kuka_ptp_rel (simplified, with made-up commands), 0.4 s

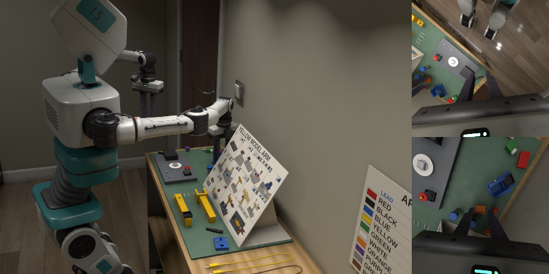R joints 88 11 -95 51 -88 84 -51, 600 -105 864, 0 0 -100, 100 1 0, 42. L joints 110 40 -89 116 110 -95 111, 369 137 1027, 0 0 -100, -56 83 0, 32. Torso joints 340. Base. Camera -361 -1463 1706, 50 77 -40, 85 -53 3

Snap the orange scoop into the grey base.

R: PTP_REL {A1 -0.51, A2 -0.28, A3 -0.13, A4 -0.55, A5 -0.13, A6 -0.37, A7 -0.30}
